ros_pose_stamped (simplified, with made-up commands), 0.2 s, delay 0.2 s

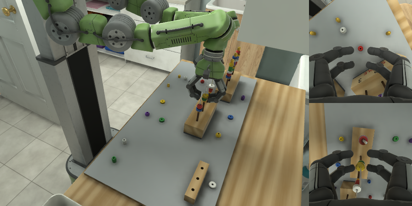R 571 -46 134, 2 -19 -98, -99 -13 0, 26, tips 18 -21 130, 18 21 131, -18 21 130, -18 -21 130. L 495 217 89, -24 16 -96, 58 82 -1, 26, tips 18 21 131, 18 -21 130, -18 -21 131, -18 20 130. Base. Camera 713 -689 649, -36 68 -64, 88 47 0
right_pose: {position: {x: 0.5712, y: -0.0460, z: 0.1337}, orientation: {x: 0.747, y: -0.657, z: 0.073, w: 0.064}}
right_gripper: {position: 0.0263}
right_thumb: {thumb_x: 0.0184, thumb_y: -0.0213, thumb_z: 0.1305}
right_index: {index_x: 0.0184, index_y: 0.0209, index_z: 0.1305}
right_middle: {middle_x: -0.0184, middle_y: 0.0207, middle_z: 0.1302}
right_ring: {ring_x: -0.0184, ring_y: -0.0208, ring_z: 0.1305}
left_pose: {position: {x: 0.4949, y: 0.2175, z: 0.0886}, orientation: {x: -0.300, y: -0.943, z: -0.042, w: 0.140}}
left_gripper: {position: 0.0259}
left_thumb: {thumb_x: 0.0184, thumb_y: 0.0209, thumb_z: 0.1307}
left_index: {index_x: 0.0184, index_y: -0.0209, index_z: 0.1305}
left_middle: {middle_x: -0.0184, middle_y: -0.0208, middle_z: 0.1307}
left_ring: {ring_x: -0.0184, ring_y: 0.0204, ring_z: 0.1301}
base: {forward: 0.0000, left: 0.0000, turn_left: 0.000}

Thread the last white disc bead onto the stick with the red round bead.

right_pose: {position: {x: 0.5746, y: -0.0501, z: 0.2020}, orientation: {x: 0.761, y: -0.641, z: 0.075, w: 0.063}}
right_gripper: {position: 0.0282}
right_thumb: {thumb_x: 0.0184, thumb_y: -0.0224, thumb_z: 0.1305}
right_index: {index_x: 0.0184, index_y: 0.0213, index_z: 0.1303}
right_middle: {middle_x: -0.0184, middle_y: 0.0216, middle_z: 0.1302}
right_ring: {ring_x: -0.0184, ring_y: -0.0218, ring_z: 0.1305}
left_pose: {position: {x: 0.4949, y: 0.2173, z: 0.0887}, orientation: {x: -0.300, y: -0.943, z: -0.042, w: 0.140}}
left_gripper: {position: 0.0257}
left_index: {index_x: 0.0184, index_y: -0.0206, index_z: 0.1304}
left_middle: {middle_x: -0.0184, middle_y: -0.0207, middle_z: 0.1308}
left_ring: {ring_x: -0.0184, ring_y: 0.0205, ring_z: 0.1302}
base: {forward: 0.0000, left: 0.0001, turn_left: 0.000}
